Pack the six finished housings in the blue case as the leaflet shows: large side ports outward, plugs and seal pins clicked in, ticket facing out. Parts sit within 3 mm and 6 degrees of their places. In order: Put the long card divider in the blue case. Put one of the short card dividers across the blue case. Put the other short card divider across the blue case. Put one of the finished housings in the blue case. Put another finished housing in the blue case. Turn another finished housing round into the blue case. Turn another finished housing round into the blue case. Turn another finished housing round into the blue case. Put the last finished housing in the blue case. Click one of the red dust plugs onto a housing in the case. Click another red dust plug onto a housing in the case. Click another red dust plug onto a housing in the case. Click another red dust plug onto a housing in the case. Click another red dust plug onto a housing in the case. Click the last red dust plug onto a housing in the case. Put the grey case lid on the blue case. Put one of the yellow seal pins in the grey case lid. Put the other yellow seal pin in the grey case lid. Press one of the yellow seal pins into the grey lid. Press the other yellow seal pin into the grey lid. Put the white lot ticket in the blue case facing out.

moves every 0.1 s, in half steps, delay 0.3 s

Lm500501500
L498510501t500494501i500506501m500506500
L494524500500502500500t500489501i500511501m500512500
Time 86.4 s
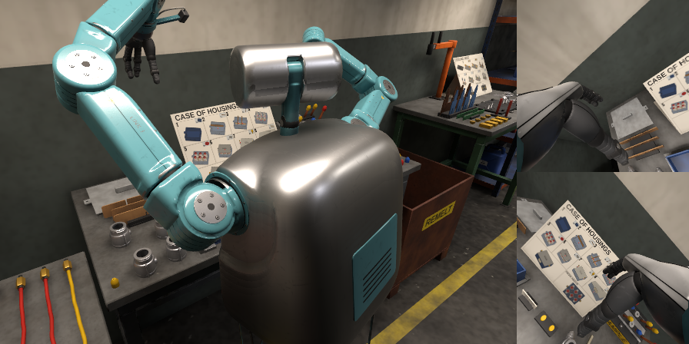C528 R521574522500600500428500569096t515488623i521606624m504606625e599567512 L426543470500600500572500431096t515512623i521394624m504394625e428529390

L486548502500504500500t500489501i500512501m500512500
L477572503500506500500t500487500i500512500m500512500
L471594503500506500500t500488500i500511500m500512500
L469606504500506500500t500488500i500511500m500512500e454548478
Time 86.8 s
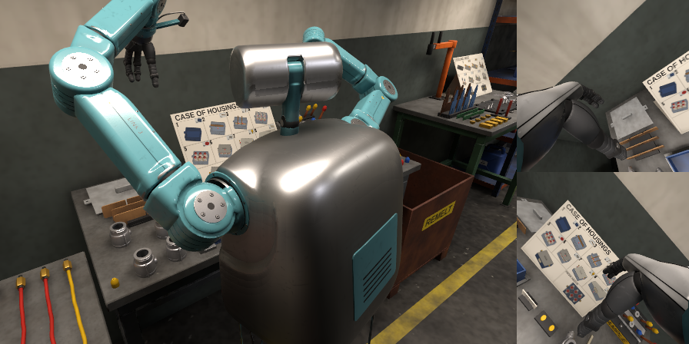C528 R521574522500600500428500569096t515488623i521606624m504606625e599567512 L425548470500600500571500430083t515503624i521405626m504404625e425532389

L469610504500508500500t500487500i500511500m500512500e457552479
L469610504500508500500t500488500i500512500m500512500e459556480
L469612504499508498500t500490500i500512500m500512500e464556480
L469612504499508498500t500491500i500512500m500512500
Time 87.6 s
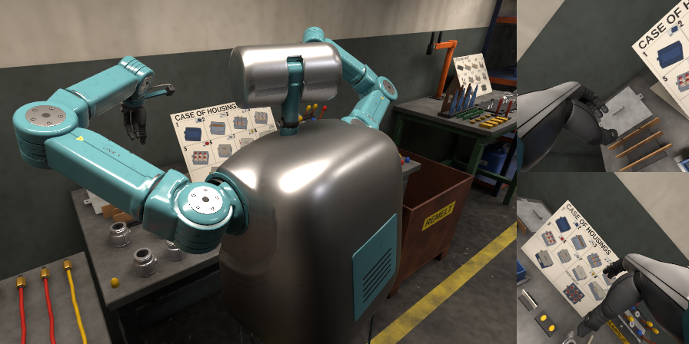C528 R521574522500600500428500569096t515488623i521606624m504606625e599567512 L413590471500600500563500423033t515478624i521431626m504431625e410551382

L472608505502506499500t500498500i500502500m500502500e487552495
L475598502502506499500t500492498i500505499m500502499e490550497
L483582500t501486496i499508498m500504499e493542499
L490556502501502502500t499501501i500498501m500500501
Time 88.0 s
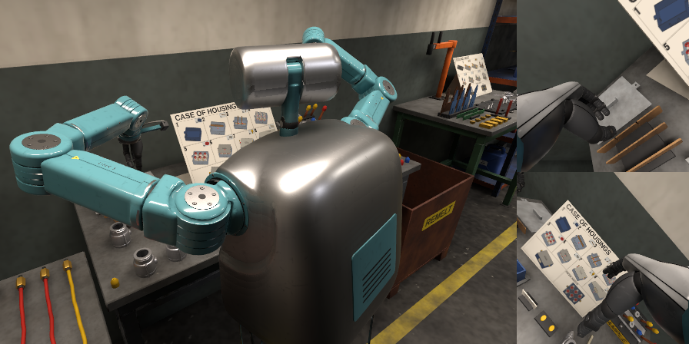C528 R521574522500600500428500569096t515488623i521606624m504606625e599566512 L406616472500600500559500419016t516469623i521440624m504437624e405566380

L496530502t500498500i500501500m500501500
L500512500t499508503i501493502m500498501
hold
hold
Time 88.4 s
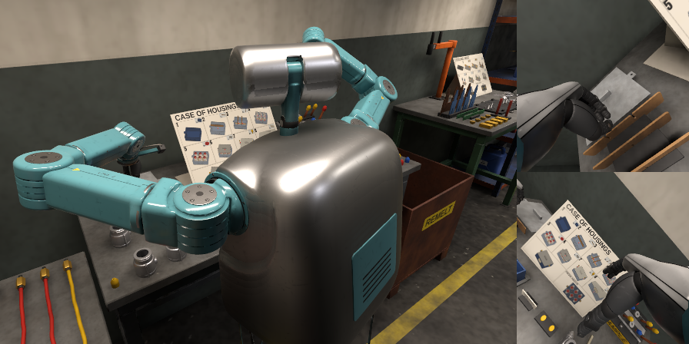C528 R521575522500600500428500569096t515488623i521606624m504606625e599567512 L403628473500600500557500418008t516463623i521442624m504438625e404572380

Li500498500
Lt500501500m500499500
hold
hold
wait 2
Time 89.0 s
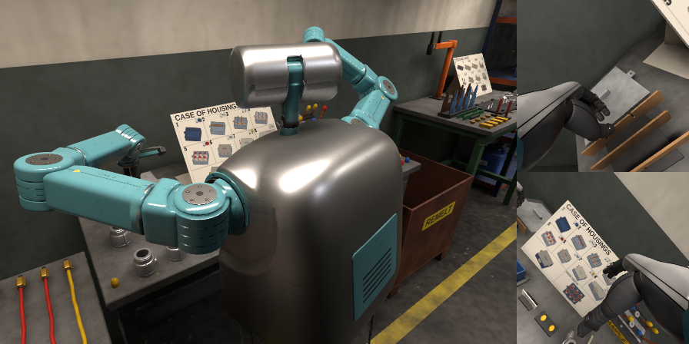C528 R521574522500600500428500569096t515488623i521606624m504606625e599567512 L403629473500600500557500418018t515469624i521437625m504436625e404572380

hold
L500510500
L500520500
L500534500499502498500
L500542500t500497500i500503500m500502500
L500538500t500495500i500505500m500505500
L502528499t500495500
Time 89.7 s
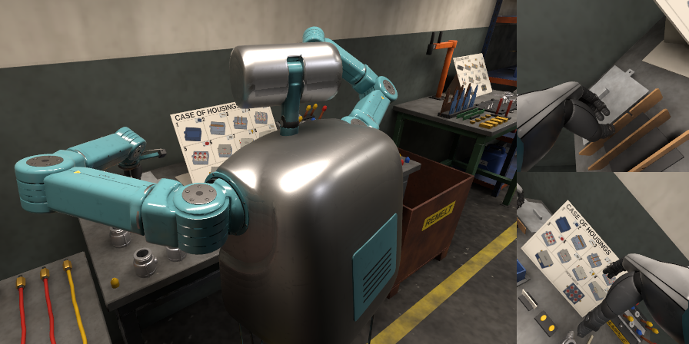C528 R521574522500600500428500569096t515488623i521606624m504606625e599567512 L403633473500600500557500418018t515469624i521437625m504436625e404574380

L501514502t500495500i500505500m500505500
Lt500495500i500505500m500505500
L500500500i500505500m500505500
Lt500495500i500506500m500505500
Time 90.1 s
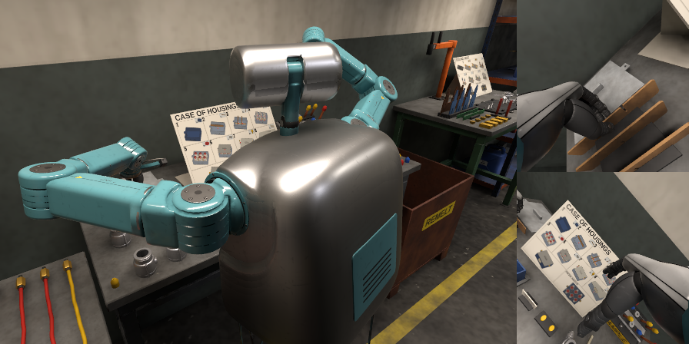C528 R521574522500600500428500569096t515488623i521606624m504606625e599567512 L403639472500600500556499417009t515465624i521441625m504441625e404577381

Lt500495500i500505500m500505500
Lt500496498i500503498m500501499
Lt501490496i499505497m500502498
Lt502484493i499508495m500503497
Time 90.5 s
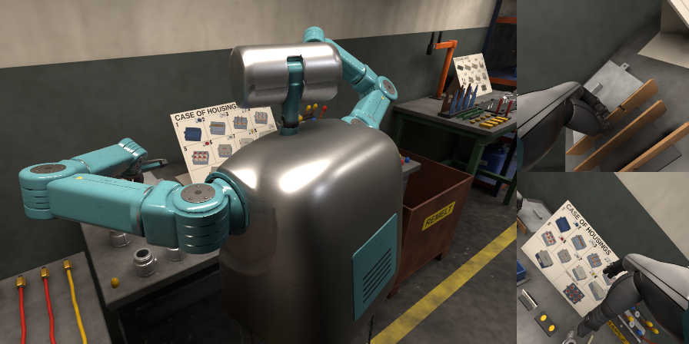C528 R521574522500600500428500569096t515488623i521606624m504606625e599567512 L403639473500600500556500417001t515462625i521446626m504446626e404578381

Li499509496
L500492500i499510496m500505498
L500480500
L500462500e500474496
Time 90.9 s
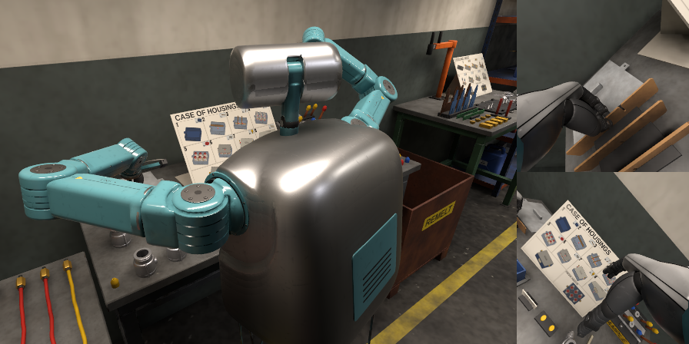C528 R521574522500600500428500569096t515488623i521606624m504606625e599567512 L403639473500600500556500417000t515459624i521446625m504446625e404578381

L500444500
L514432497
L542428492
L568434487
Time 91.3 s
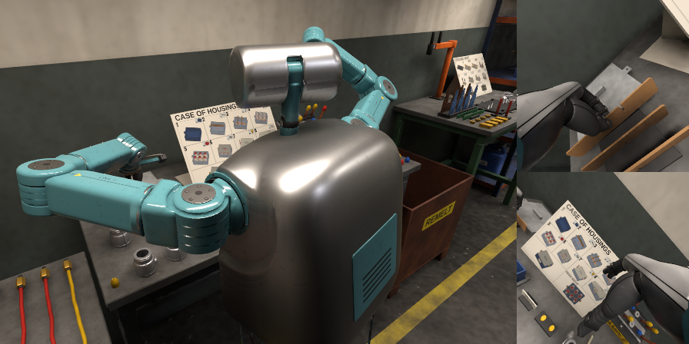C528 R521574522500600500428500569096t515488623i521606624m504606625e599567512 L403634473500600500556500417000t515459624i521446625m504446625e404576380

L588448483e507464508
L598462480e509466511
L601470478e512470519
L604472479e516472528
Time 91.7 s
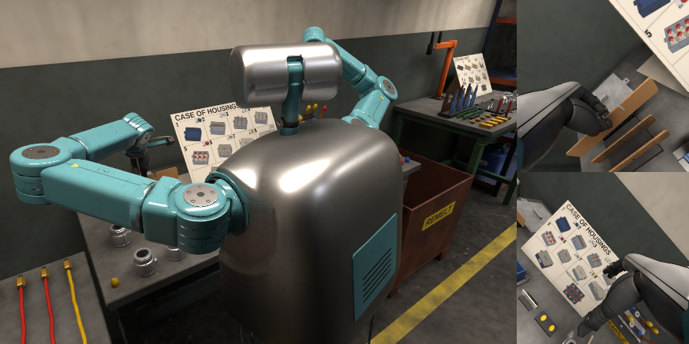C528 R521575522500600500428500569096t515488623i521606624m504606625e599567512 L416618470500600500556500417000t515459624i521446625m504446625e405566380

L606478479e518472534
L606484479e523468540
L606486479
L606490479
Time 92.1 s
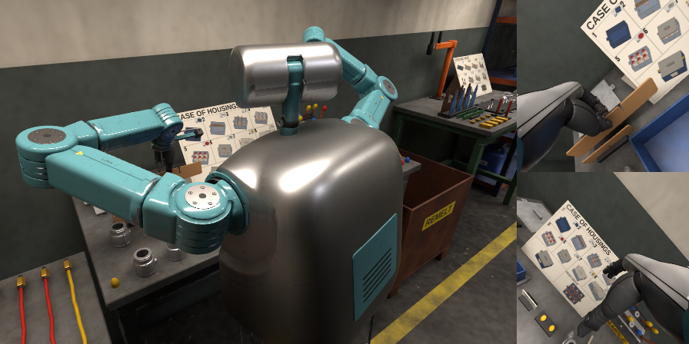C528 R521574522500600500428500569096t515488623i521606624m504606625e599567512 L438613466500600500556500417000t515459624i521446625m504446625e408560385

L606494479
L600504481
L588516483
L564526487t501487495
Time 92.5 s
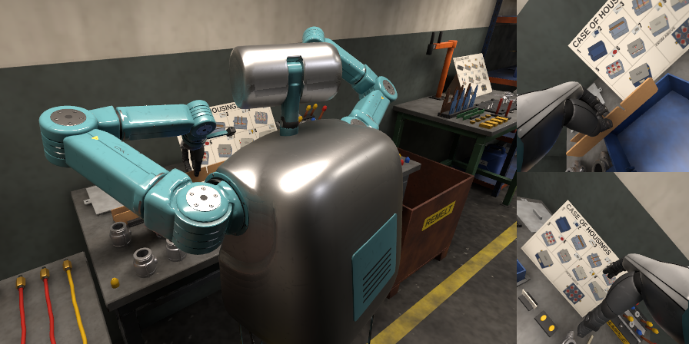C528 R521574522500600500428500569096t515488623i521606624m504606625e599567512 L457610462500600500556500417000t515459624i521446625m504446625e413556393

L532530493
L510526498
hold
hold
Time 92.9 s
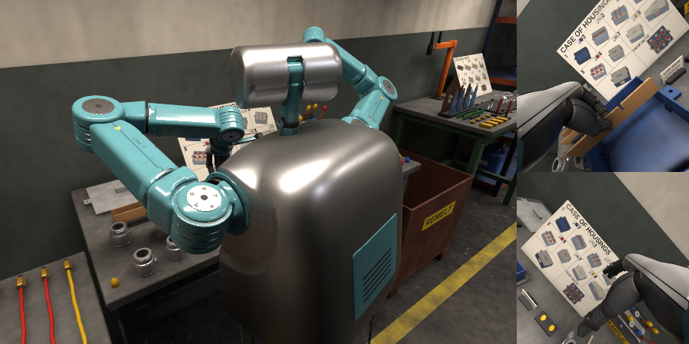C528 R521574522500600500428500569096t515488623i521606624m504606625e599567512 L474615459500600500556500417000t515459624i521447625m504446625e422555407

hold
L500504500503500503500
L502508499507500506500e509492507
L501510497505500507500
L502510499504500505500
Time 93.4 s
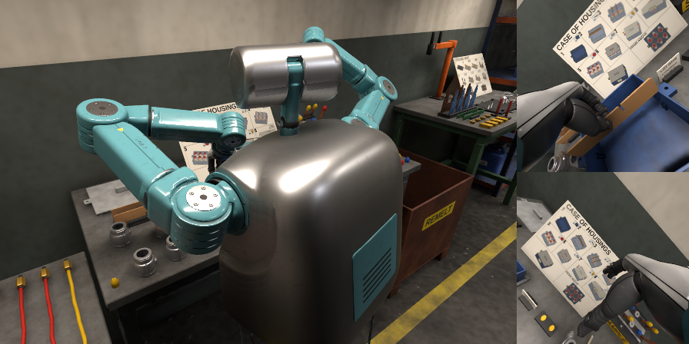C528 R521574522500600500428500569096t515488623i521606624m504606625e599567512 L474617458500600500556500417000t515459624i521447625m504446625e422556407

L500514500
L500518500
L499520498
L500518500
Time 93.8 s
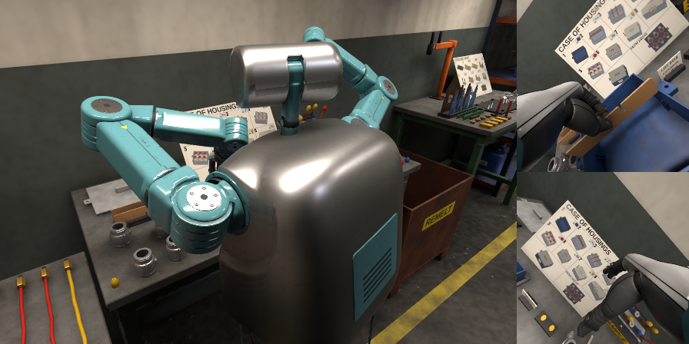C528 R521574522500600500428500569096t515488623i521606624m504606625e599567512 L474618458496600504556505417000t515459624i521447625m504446625e424555409

L500512500
hold
hold
hold
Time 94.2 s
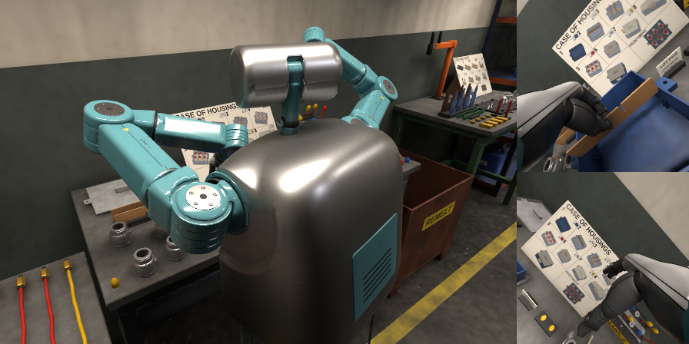C528 R521574522500600500428500569096t515488623i521606624m504606625e599567512 L474622458496600504556505417000t515459624i521447625m504446625e424557410

L500510500501502502500
L500522500
L499532498
L500536500t500487495m501506497
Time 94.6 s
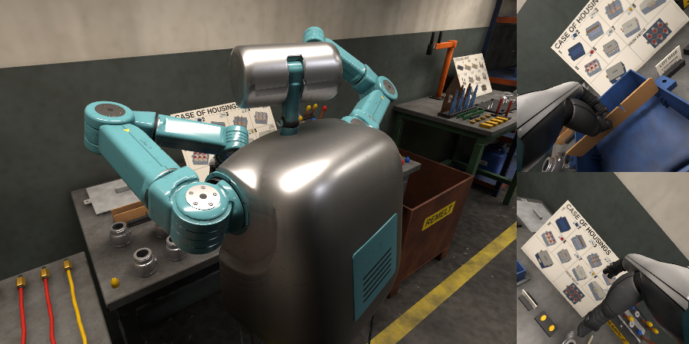C528 R521574522500600500428500569096t515488623i521606624m504606625e599567512 L474623458496600504556505417000t515459624i521447625m504446625e424558410

L500540500
L500542500
L500542500e505522511
L500538500e506516510
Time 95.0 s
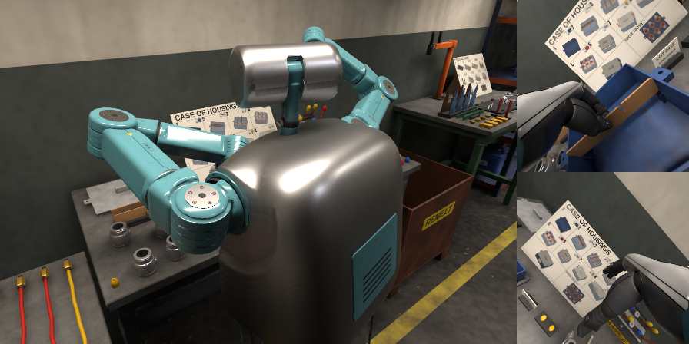C528 R521574522500600500428500569096t515488623i521606624m504606625e599567512 L474631458495600504555506417000t515460624i521447625m504446625e424563412

L500532500
L500524500
hold
hold
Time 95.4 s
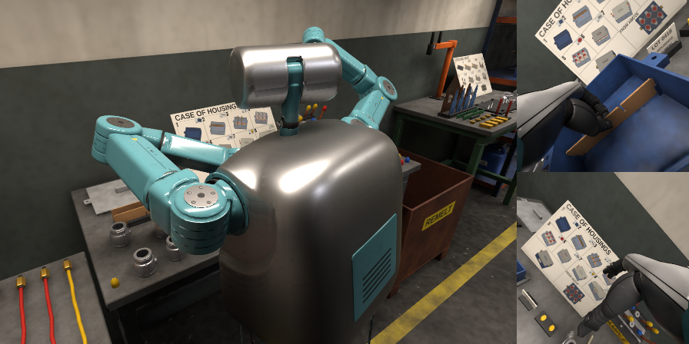C528 R521574522500600500428500569096t515488623i521606624m504606625e599567512 L474638458495600504555506417000t515460624i521447625m504446625e424566414

hold
R489510500500502500500t500502501i500498501m500497500 L500502500t501490496i500507497m500504498
R476520499500506500500t500508501i500492501m500492500 L500500500t500497499i500502499m500501499
R457536496500512500500t500511501i500489501m500488500 Lt500501500i500499500m500499500
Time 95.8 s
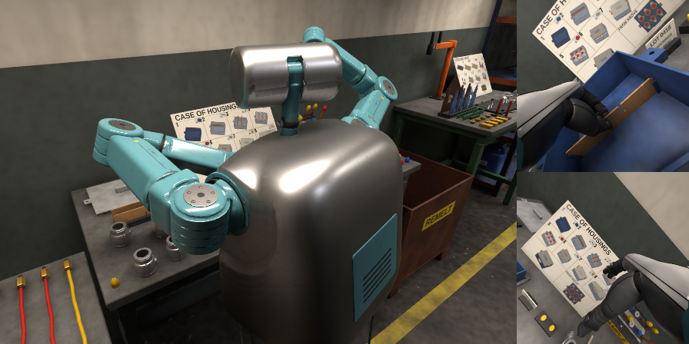C528 R521574522500600500428500569096t515488623i521606624m504606625e599567512 L474640458495600504555506417000t515460624i521447625m504447625e425568414

R442552491500516500500t500512501i500487500m500488500 L500500500t500501500i500499500m500499500
R431564485500520500500t500512500i500489500m500488500 Lt500502500i500498500m500498500
R424570479500522500500t500512500i500489500m500488500 L500496500t500502500i500498500m500497500
R422574473501522502500t500511500i500488500m500488500 L500484500t500506500i500494500m500494500
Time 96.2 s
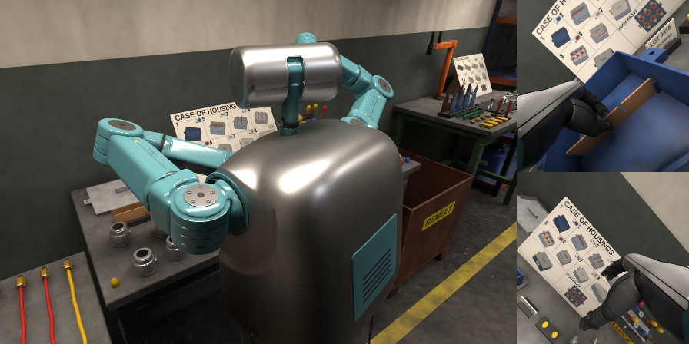C528 R513582521500600500433500575081t515498624i521594625m504595625e594566515 L474640458495600504555506417001t515461624i521445625m504445625e425568414

R424576468501524502500t500512500i500488500m500488500e415492524 L496468500i500494500m500494500
R430576461501524502500t500511500i500488500m500488500e406492519 L476452499
R433574458500524500500t500510500i500488500m500488500e398500516 L451440501500498500500t501503500
R435576451500522500500t500509500i500488500m500488500e389508509 L421444498500494500500i500499500
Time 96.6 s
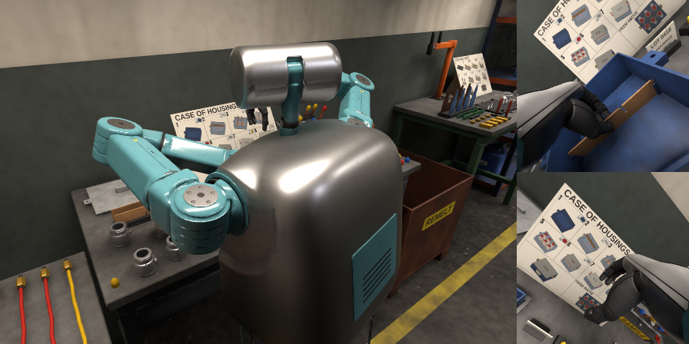C528 R497597516500600500447500585054t515512625i521580625m504581625e577564520 L474637458495600504555506417011t514466624i521441625m504440625e424566414

R438574448500522500500t500510500i500494500m500493500e389512502 L401452495499494498500
R447568448501522502500t500510500i500494500m500495500e396514495 L391460488499492498500
R456558451501520502500t500503499i500496499m500498499e409506488 L390464480499492498500
R470542463500514500500t501514496i500487497m500492498e431496485 L391468471499492498500
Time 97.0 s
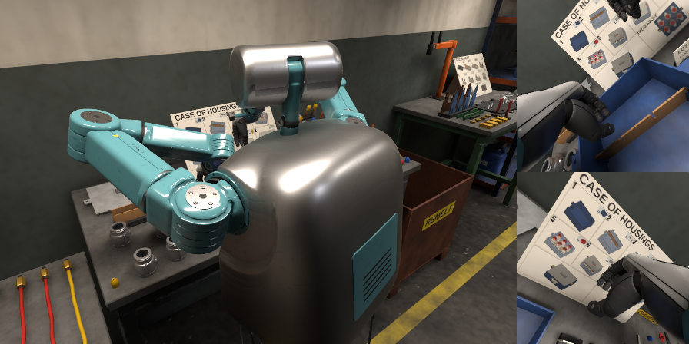C528 R483613506501600500462500592028t515523625i521566626m504567625e555565522 L459625458496600504558506419015t515469624i521438625m504438625e415559399

R481526473500508500500t500502500i500498500m500499500e456492488 L394470463497492499500
R490514487t501512497i500494498m500497499e481500495 L398472455497492499500
Rt499495502i500506502m500502501 L400472450499492498500
Rt500496501 L404474440499492498500
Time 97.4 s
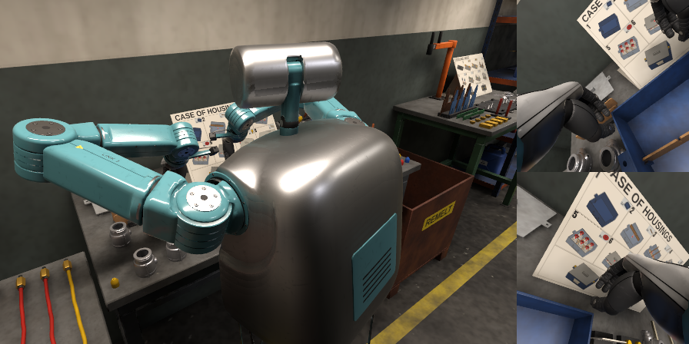C528 R476622497500600500472500596010t516534623i521557624m504561624e539565519 L436618452497600503563504422016t515469624i521438625m504438625e406557376

Rt499494502 L407476432497492499500
Ri500502500 L413476425497492499500
L421476422497492499500
L432480422497492499500e521522407
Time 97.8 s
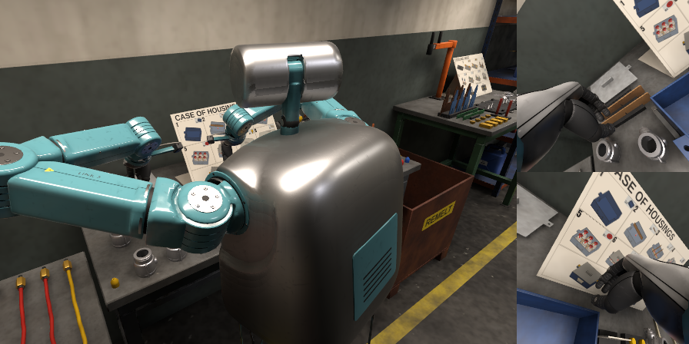C528 R476623497500600500472500596017t515531624i521563626m504563625e539566519 L416613439498600502567502426016t515469624i521438625m504438625e405560352

L440484427497494499500e523520419
L458488444498496501500
L472492462498496501500
L488496481
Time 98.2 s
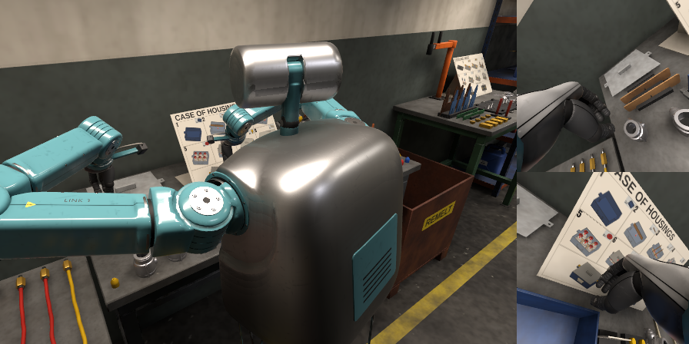C528 R476623497500600500472500596018t515530625i521563625m504563625e539566519 L401609423500600501570501429016t515469624i521438625m504438625e409565332

hold
L500500500500500500500
hold
hold
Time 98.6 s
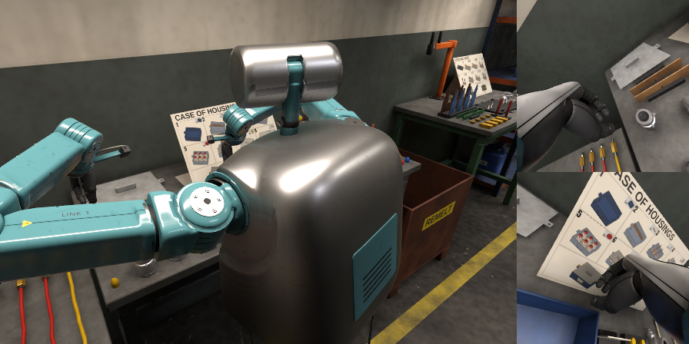C528 R476623497500600500472500596018t515530625i521563625m504563625e539566519 L397607418499600500572500430016t515469624i521438625m504438625e411567328

B496501504
B486504517
B472509534
B459512549
B450514559
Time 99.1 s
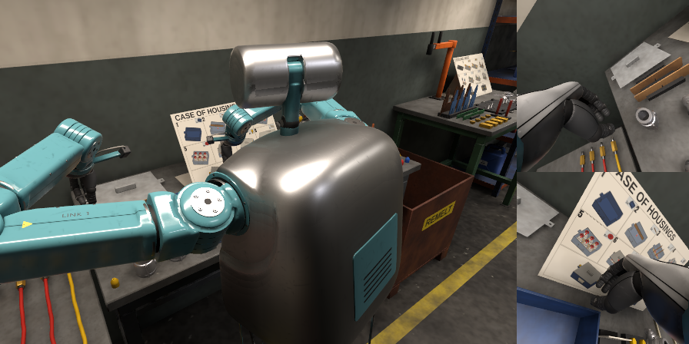C528 R475624494500600500470500595018t515530625i521563625m504563625e537566517 L398608414500600500573500432016t515469624i521438625m504438625e413567323

B446514564
B448514562
B455512554
B467510541
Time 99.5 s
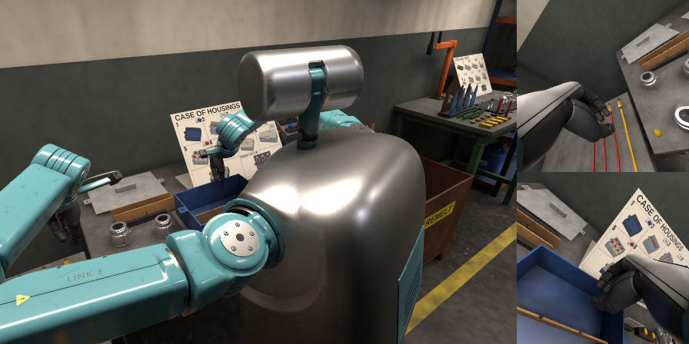C528 R470623468500600500457500590018t515530625i521563625m504563625e530566504 L405607377500600500582500443016t515469624i521438625m504438625e430567296

B481506524
hold
hold
hold
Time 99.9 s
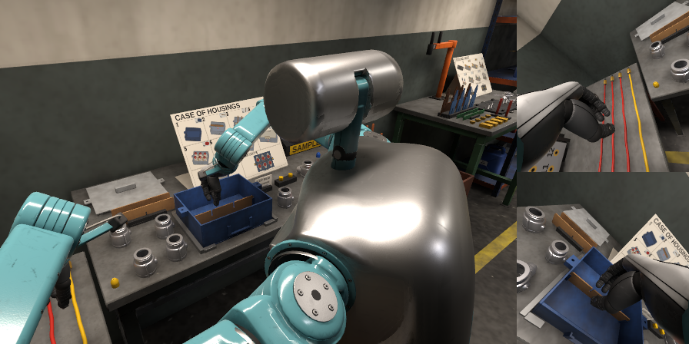C528 R469623442500600501444500583018t515530625i521563625m504563625e522566484 L419607342499600500590501456016t515469624i521438625m504438625e458567262

hold
hold
hold
hold
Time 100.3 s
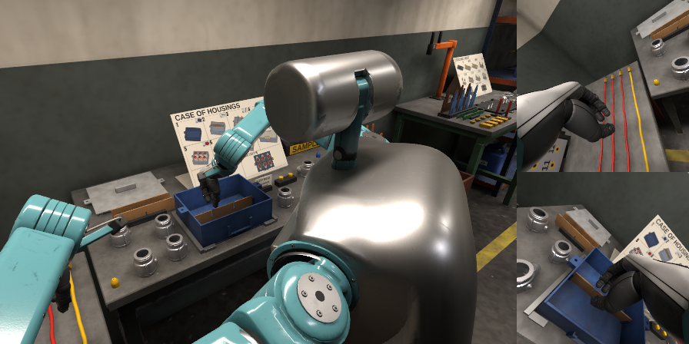C528 R469623442500600500443500582018t515530625i521563625m504563625e522566482 L419607342500600500590500456016t515469624i521438625m504438625e460567260

R489498505
R475496512
R454496521
R439494529
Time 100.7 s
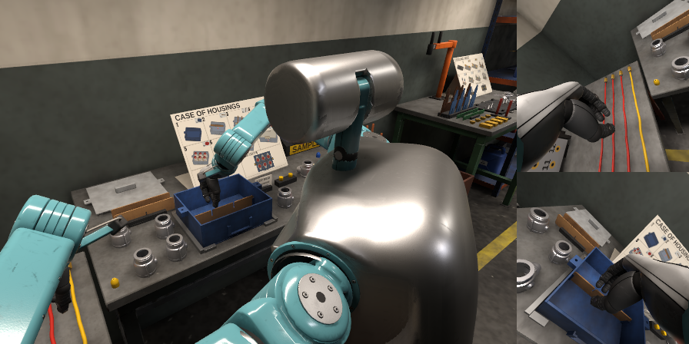C528 R469623442500600500443500582018t515530625i521563625m504563625e522566482 L419607342500600500590500456016t515469624i521438625m504438625e460567260

R422494536
R412494543e478500483
R406494545e474498478
R406494545e467502472
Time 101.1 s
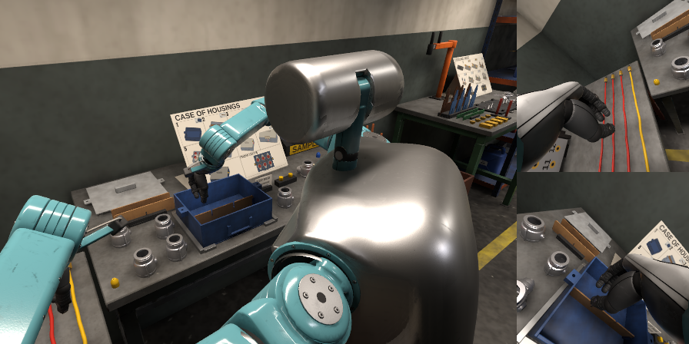C528 R458622447501600500443500582018t515530625i521563625m504563625e520566481 L419607342499600500590500456016t515469624i521438625m504438625e460567260

R406498545e463506468
R406502545
R406506545
R409512541
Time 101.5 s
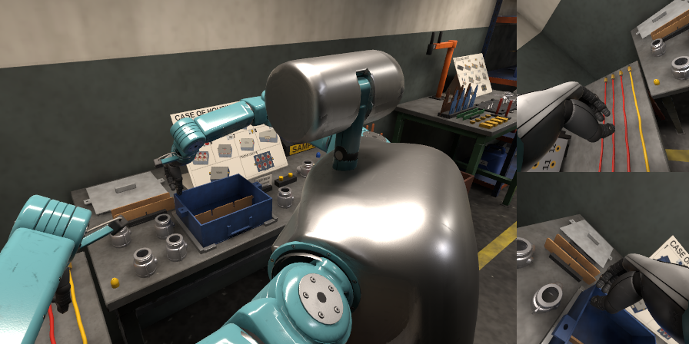C528 R436621457501600500443501582018t515530625i521563625m504563625e512567475 L419607342499600500590500456016t515469624i521438625m504438625e460567260

R420522537
R437530530
R462532518
R483530507
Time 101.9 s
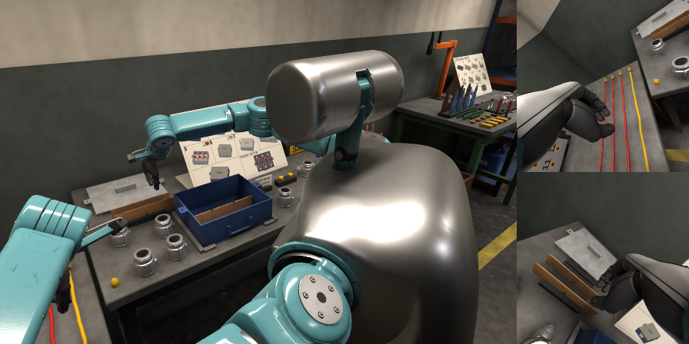C528 R419622465501600500443501582018t515530625i521563625m504563625e505570467 L419607342499600500590500456016t515469624i521438625m504438625e460567260

R496520500
hold
hold
hold
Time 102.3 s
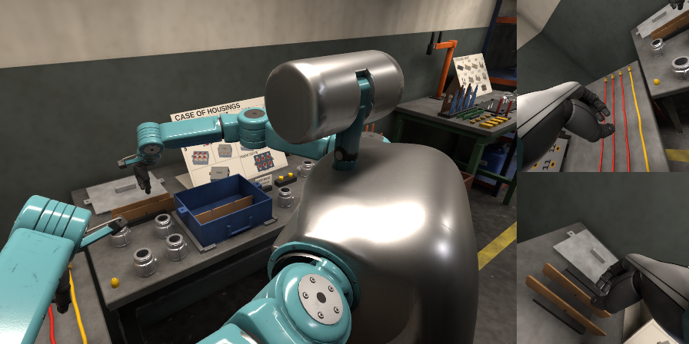C528 R412629468500600500443500582018t515530625i521563625m504563625e499576459 L419607342499600500590500456016t515469624i521438625m504438625e460567260

R501510502
R502520499
R502534499498500501500
R500542500t500504500i500497500m500498500
R500538500t500506500i500495500m500495500e499512498
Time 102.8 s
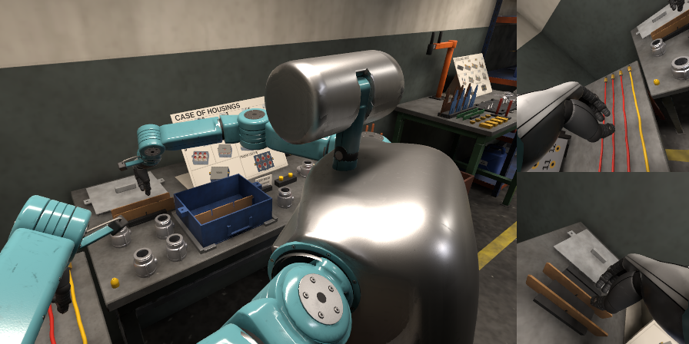C528 R412630468500600500443500582018t515530625i521563625m504563625e499577460 L419607342500600500590500456016t515469624i521438625m504438625e460567260

R500528500t500506500
R500512500t500506500i500495500m500495500
Rt500505500i500495500m500495500
R500500500t500505500i500495500m500495500
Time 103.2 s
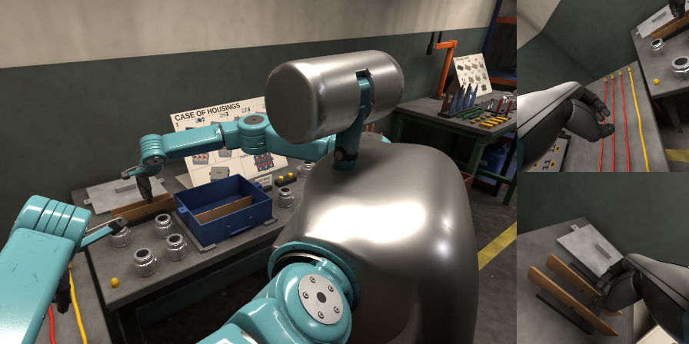C528 R413637468500600499443500582013t515533625i521561625m504562625e499580460 L419608342500600500590500456016t515469624i521438625m504438625e460567260

Rt500505500i500494500m500495500
Rt500501500i500495500m500497500
Rt501507497i500496498m500499499
Rt501514495i499494497m500497498
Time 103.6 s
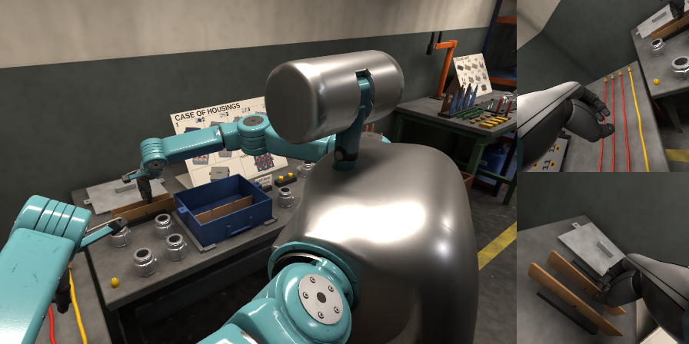C528 R413639468500600500443500582002t515539625i521556626m504556625e499581459 L419607342500600500590500456016t515469624i521438625m504438625e460567260

Rt502519492i499492495m500496497
Rt502517494i499491496
R500492500i499489496m501494497
R500478500
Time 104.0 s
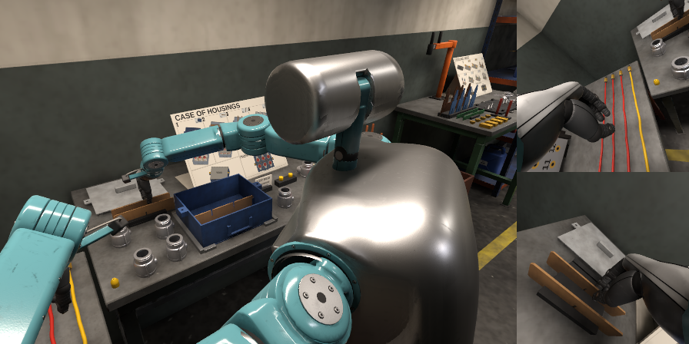C528 R413639468500600500443500582000t515541624i521554626m504555625e499581459 L419607342500600500590500456016t515469624i521438625m504438625e460567260

R500458500
R500438500
R511430500500492500500
R532434500500478500500
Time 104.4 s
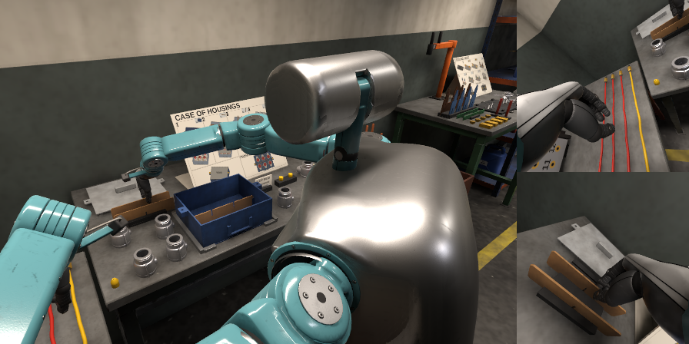C528 R413637468500600500443500582000t515541624i521554626m504555625e499580460 L419607342500600500590500456016t515469624i521438625m504438625e460567260

R550446501500466500500
R556460501500462500500e566470572
R558472500499460498500e568480565
R558478500499460498500e566484557
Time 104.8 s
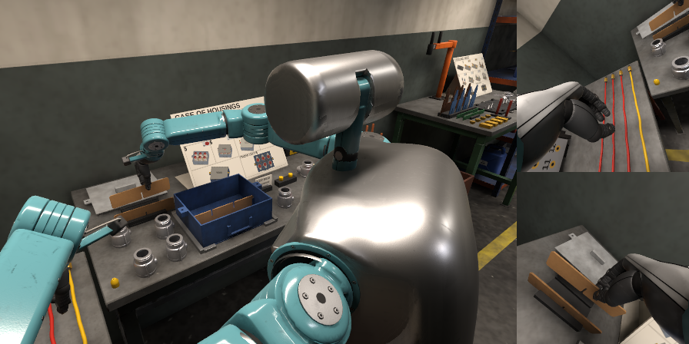C528 R417622468499600500435500576000t515541624i521554626m505554625e507571469 L419608342500600500590500456016t515469624i521438625m504438625e460567260

R558482500499460498500
R558484500499460498500
R558484500499460498500
R558486500499460498500
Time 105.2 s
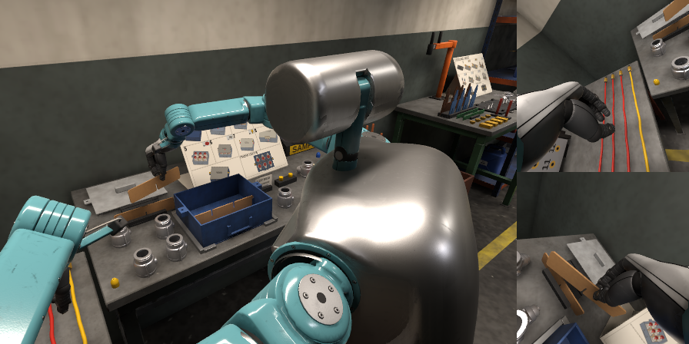C528 R427617468500600500418499558000t515541624i521554626m505554625e517568479 L419608342500600500590500456016t515469624i521438625m504438625e460567260

R558488500499460498500
R556488499497460499500
R556490499497460499500
R558492500499462498500
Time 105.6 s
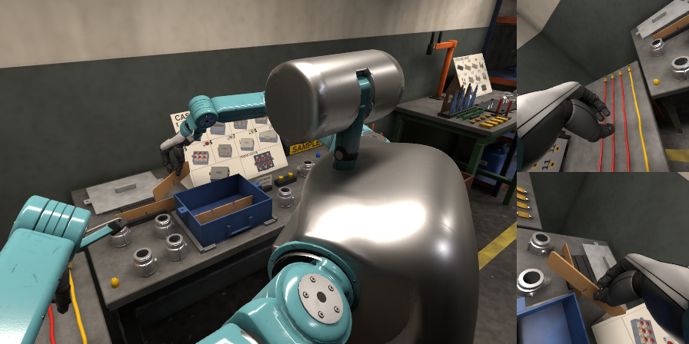C528 R440614468500600501405500532000t515541624i521554626m505554625e531568488 L419608342500600500590500456016t515469624i521438625m504438625e460567260

R558492500500462500500
R558494500499460498500
R556496501499460498500
R556498501499460498500
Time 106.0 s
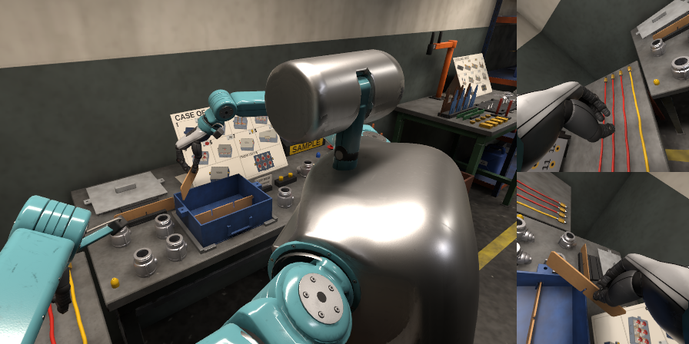C528 R452611468500600500400500503000t515541624i521554626m505554625e544570494 L419607342500600500590500456016t515469624i521438625m504438625e460567260

R556500501499460498500
R558502500499460498500e543504504
R556508499499462498500
R549514499499466498500
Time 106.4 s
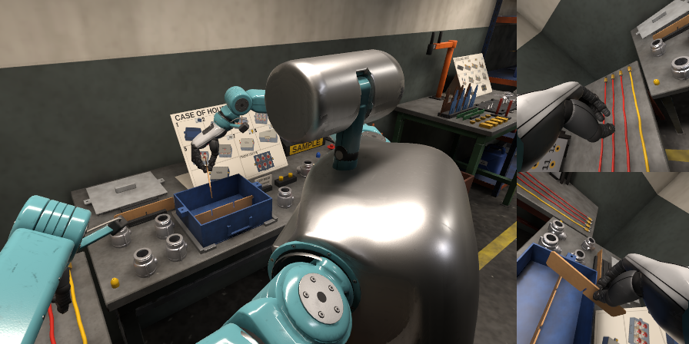C528 R464610468500600501403500475000t515541624i521554626m505554625e555572496 L419607342500600500590500456016t515469624i521438625m504438625e460567260

R539524499499474498500
R522530500500484500500
R509526501
R503514501499498498500
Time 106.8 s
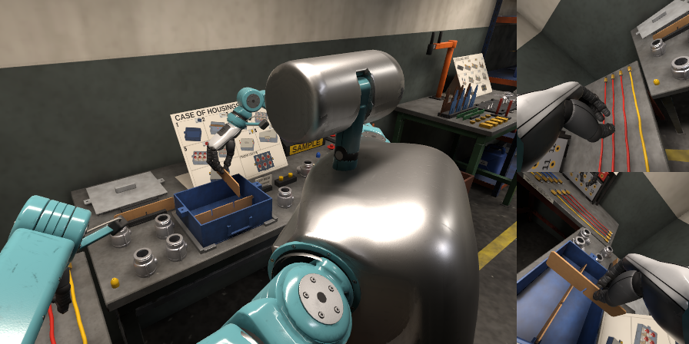C528 R477612468501600501415501447000t515541624i521554626m505554625e565575497 L419607342500600500590500456016t515469624i521438625m504438625e460567260

R500504500
hold
hold
hold
